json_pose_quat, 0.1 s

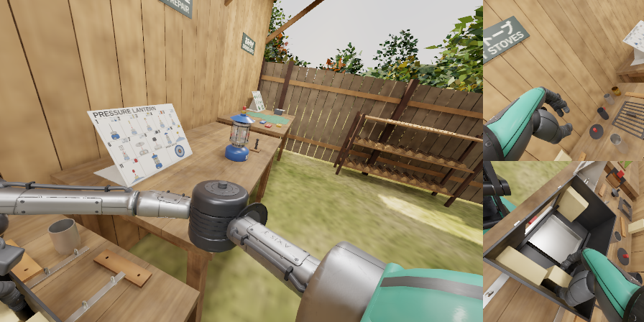R 510 106 138, 16 -29 -94, -43 84 -33, 24, tips 14 28 124, 22 67 125, 5 67 125, -10 43 56, -22 42 51. L 361 501 487, 47 0 -88, -88 0 -47, 20, tips 15 -30 124, 24 -64 125, 6 -65 125, -10 -41 66, -21 -39 60. Base. Head -40 14. Camera 189 -60 557, 65 -62 -43, -62 -77 16
{"right": {"position": [0.510, 0.106, 0.138], "rotation": [0.043, -0.231, 0.959, -0.162], "gripper": 0.024, "thumb": [0.014, 0.028, 0.124], "index": [0.022, 0.067, 0.125], "middle": [0.005, 0.067, 0.125], "ring": [-0.010, 0.043, 0.056], "little": [-0.022, 0.042, 0.051]}, "left": {"position": [0.361, 0.501, 0.487], "rotation": [0.171, -0.686, 0.685, -0.174], "gripper": 0.020, "thumb": [0.015, -0.030, 0.124], "index": [0.024, -0.064, 0.125], "middle": [0.006, -0.065, 0.125], "ring": [-0.010, -0.041, 0.066], "little": [-0.021, -0.039, 0.060]}, "base": [0.000, 0.000, 0.000], "head": [-0.699, 0.249]}

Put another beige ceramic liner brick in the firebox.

{"right": {"position": [0.511, 0.107, 0.138], "rotation": [0.043, -0.231, 0.959, -0.161], "gripper": 0.011, "thumb": [0.014, 0.031, 0.123], "index": [0.022, 0.065, 0.125], "middle": [0.005, 0.065, 0.125], "ring": [-0.010, 0.042, 0.056]}, "left": {"position": [0.361, 0.501, 0.486], "middle": [0.006, -0.064, 0.125]}}
